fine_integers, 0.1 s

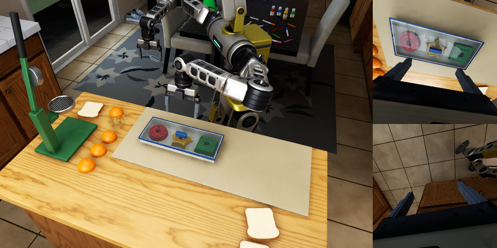R 380 -320 1022, 0 0 -100, -84 54 0, 110. L 363 275 1113, 10 13 -99, -79 61 0, 110. Base. Camera 579 1074 1843, -20 -69 -69, -96 29 -1
38020,-32017,102220,-15020,27567,-20,10964,36348,27504,111282,-13188,26793,1093,10973,0,0,0

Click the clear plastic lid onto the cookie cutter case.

38026,-32032,102209,-15020,27569,-19,10964,36365,27535,111625,-13237,26873,1100,11000,-1,1,1
